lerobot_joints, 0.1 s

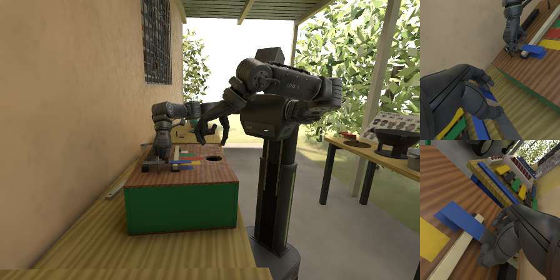R joints 85 12 -76 50 92 -66 -23, 665 -18 1044, -5 -3 -100, 54 84 -5, 24, tips 13 14 90, 13 65 91, 5 37 62, -8 33 55, -18 33 50. L joints 111 37 -104 57 124 -67 -33, 656 227 1174, 0 0 -100, -65 76 0, 41, tips 13 -12 104, 20 -66 105, 6 -65 105, -8 -34 55, -18 -32 50. Torso joints 755. Base. Camera 1019 630 1318, -64 -73 -25, -76 65 2
{"right_j1.pos": 85.3, "right_j2.pos": 12.5, "right_j3.pos": -75.7, "right_j4.pos": 49.8, "right_j5.pos": 91.8, "right_j6.pos": -65.6, "right_j7.pos": -23.1, "right_grip.pos": 30, "right_thumb_x.pos": 12.9, "right_thumb_y.pos": 13.8, "right_thumb_z.pos": 90.3, "right_index_x.pos": 13.3, "right_index_y.pos": 64.7, "right_index_z.pos": 91.4, "right_middle_x.pos": 5.0, "right_middle_y.pos": 36.5, "right_middle_z.pos": 62.2, "right_ring_x.pos": -8.0, "right_ring_y.pos": 33.3, "right_ring_z.pos": 55.3, "right_little_x.pos": -17.5, "right_little_y.pos": 32.8, "right_little_z.pos": 50.3, "left_j1.pos": 111.0, "left_j2.pos": 37.1, "left_j3.pos": -103.7, "left_j4.pos": 56.6, "left_j5.pos": 124.1, "left_j6.pos": -66.8, "left_j7.pos": -33.4, "left_grip.pos": 51, "left_thumb_x.pos": 12.9, "left_thumb_y.pos": -12.4, "left_thumb_z.pos": 104.1, "left_index_x.pos": 20.2, "left_index_y.pos": -66.0, "left_index_z.pos": 105.0, "left_middle_x.pos": 5.7, "left_middle_y.pos": -65.5, "left_middle_z.pos": 104.9, "left_ring_x.pos": -8.2, "left_ring_y.pos": -34.2, "left_ring_z.pos": 55.4, "left_little_x.pos": -17.8, "left_little_y.pos": -32.4, "left_little_z.pos": 50.1, "t1.pos": 755.5, "forward.pos": 0.0, "left.pos": 0.0, "turn_left.pos": 0.0}

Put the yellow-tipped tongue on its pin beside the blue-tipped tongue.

{"right_j1.pos": 87.7, "right_j2.pos": 18.3, "right_j3.pos": -77.1, "right_j4.pos": 59.1, "right_j5.pos": 93.3, "right_j6.pos": -66.9, "right_j7.pos": -18.5, "right_grip.pos": 31, "right_thumb_x.pos": 12.8, "right_thumb_y.pos": 13.7, "right_thumb_z.pos": 90.3, "right_index_x.pos": 13.3, "right_index_y.pos": 64.8, "right_index_z.pos": 91.4, "right_middle_x.pos": 5.1, "right_middle_y.pos": 36.6, "right_middle_z.pos": 61.5, "right_ring_x.pos": -8.1, "right_ring_y.pos": 33.4, "right_ring_z.pos": 54.5, "right_little_x.pos": -17.3, "right_little_y.pos": 32.9, "right_little_z.pos": 50.4, "left_j1.pos": 111.1, "left_j2.pos": 37.1, "left_j3.pos": -103.7, "left_j4.pos": 56.7, "left_j5.pos": 124.0, "left_j6.pos": -66.8, "left_j7.pos": -33.3, "left_grip.pos": 51, "left_thumb_x.pos": 13.0, "left_thumb_y.pos": -12.0, "left_thumb_z.pos": 104.6, "left_index_x.pos": 20.2, "left_index_y.pos": -65.9, "left_index_z.pos": 105.0, "left_middle_x.pos": 4.9, "left_middle_y.pos": -65.6, "left_middle_z.pos": 105.5, "left_ring_x.pos": -8.2, "left_ring_y.pos": -34.3, "left_ring_z.pos": 55.4, "left_little_x.pos": -17.7, "left_little_y.pos": -32.3, "left_little_z.pos": 50.1, "t1.pos": 755.0, "forward.pos": 0.0, "left.pos": -0.1, "turn_left.pos": 0.0}
